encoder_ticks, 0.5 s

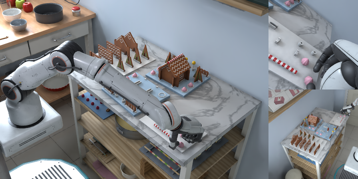R joints 67 46 68 26 66 -105, 465 -605 27, 4 0 -100, 100 -4 4, 18, tips 25 39 155, 24 94 156, 9 61 105, -14 57 94, -30 56 85. Torso joints 466. Base. Camera -324 -1167 1031, 54 59 -61, 74 -67 1
2813,2571,2819,2339,2800,853,18,25,39,155,24,94,156,9,61,105,-14,57,94,-30,56,85,466,0,0,2048

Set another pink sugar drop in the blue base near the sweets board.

2812,2584,2836,2366,2769,834,18,25,39,155,24,95,156,9,62,105,-14,57,94,-30,55,84,466,0,0,2048
